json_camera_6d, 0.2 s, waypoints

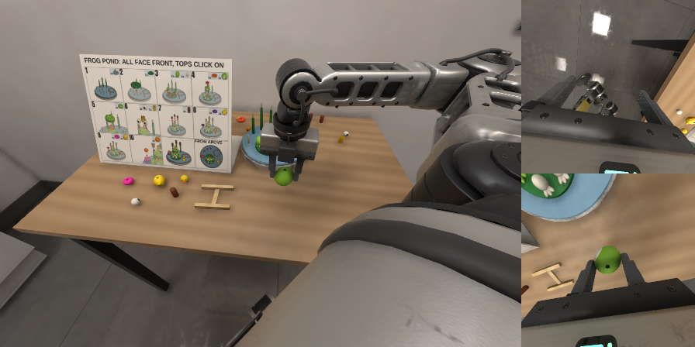R 58 0 447, 0 69 73, 98 15 -14, 46. L -456 198 186, 0 69 73, 10 -72 68, 110. Base. Head -40 47. Camera 404, 0 -69 -73
{"right": {"position": [0.058, 0.000, 0.447], "rotation": [0.207, -0.711, 0.672, 0.978, 0.150, -0.143], "gripper": 0.046}, "left": {"position": [-0.456, 0.198, 0.186], "rotation": [-0.995, -0.076, 0.069, 0.103, -0.723, 0.683], "gripper": 0.110}, "base": [0.000, 0.000, 0.000], "head": [-0.690, 0.812]}

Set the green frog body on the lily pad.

{"right": {"position": [0.058, -0.021, 0.446], "rotation": [0.469, -0.642, 0.606, 0.883, 0.340, -0.323], "gripper": 0.036}, "left": {"position": [-0.456, 0.198, 0.187], "rotation": [-0.994, -0.077, 0.079, 0.110, -0.721, 0.684], "gripper": 0.110}, "base": [0.000, 0.000, 0.000], "head": [-0.689, 0.812]}
